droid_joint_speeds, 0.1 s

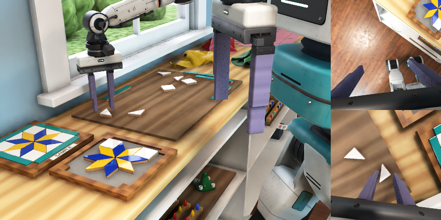R joints 85 54 -101 73 -88 75 -81, 526 -408 44, 0 0 -100, 99 17 0, 40. L joints 102 49 -80 125 108 -101 78, 340 180 252, 0 0 -100, 0 -100 0, 128. Torso joints 336. Base. Camera 571 701 485, -20 -90 -39, -97 22 -2

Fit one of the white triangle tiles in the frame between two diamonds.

[-0.10, -0.04, -0.01, -0.06, -0.01, -0.09, -0.02, 0.69, 0.00, 0.00, 0.00, 0.00, 0.00, 0.00, 0.00, 0.00, 0.000, 0.000, 0.000, 0.00]
